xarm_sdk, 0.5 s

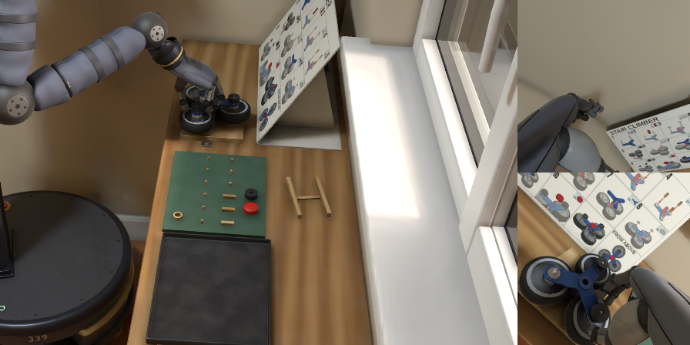R 402 -195 835, 0 0 -100, 100 -8 0, 35, tips 15 22 124, 24 72 125, 6 72 125, -9 40 63, -22 39 57. L 610 -23 1313, 0 0 -100, -100 0 0, 96, tips 15 12 123, 21 -106 124, 4 -106 125, -13 -107 122, -28 -104 102. Camera 111 -1605 1815, 24 74 -63, 97 -24 8
right.set_servo_cartesian([402.1, -194.9, 834.7, -180.0, 0.2, 85.5])
right.set_gripper_position(311)
right.move_thumb(15.1, 21.6, 124.2)
right.move_index(23.5, 72.0, 125.3)
right.move_middle(6.5, 71.5, 125.2)
right.move_ring(-9.5, 39.8, 63.0)
right.move_little(-21.5, 39.2, 57.1)
left.set_servo_cartesian([610.2, -23.0, 1312.6, 179.9, 0.0, -90.0])
left.set_gripper_position(850)
left.move_thumb(15.1, 12.0, 123.1)
left.move_index(21.1, -105.7, 124.2)
left.move_middle(4.0, -106.2, 125.3)
left.move_ring(-12.5, -106.9, 121.5)
left.move_little(-28.1, -104.4, 102.2)

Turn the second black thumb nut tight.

right.set_servo_cartesian([402.3, -193.9, 834.5, -180.0, 0.0, 135.0])
right.set_gripper_position(317)
right.move_thumb(14.8, 20.9, 124.3)
right.move_index(23.4, 72.0, 125.4)
right.move_middle(6.5, 71.6, 125.2)
right.move_ring(-9.5, 40.0, 65.9)
right.move_little(-21.5, 39.0, 59.9)
left.set_servo_cartesian([610.2, -22.8, 1312.6, 179.9, 0.0, -90.0])
